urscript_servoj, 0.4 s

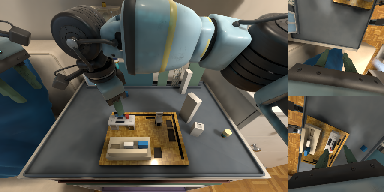R joints 139 -3 -87 85 -77 97 -37, 437 89 132, 4 -7 -100, 80 59 -1, 46. L joints -27 117 87 113 -68 106 -41, 435 321 197, 1 -1 -100, -100 5 -1, 45. Torso joints 318. Base. Head 0 45. Camera 223 0 391, 71 0 -71, 0 -100 0
servoj([2.4235, -0.0571, -1.5177, 1.4906, -1.3414, 1.6960, -0.6483]) # right
rq_move(148) # right
servoj([-0.4787, 2.0373, 1.5212, 1.9677, -1.1919, 1.8454, -0.7129]) # left
rq_move(150) # left
set_torso([0.318])
set_base([0.000, 0.000, 0.0000])
set_head([0.0003, 0.7868])

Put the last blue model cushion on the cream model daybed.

servoj([2.3967, -0.1307, -1.5811, 1.1256, -1.4954, 1.6440, -1.5433]) # right
servoj([-0.4776, 2.0375, 1.5220, 1.9667, -1.1907, 1.8464, -0.7130]) # left
set_base([0.000, 0.000, -0.0001])
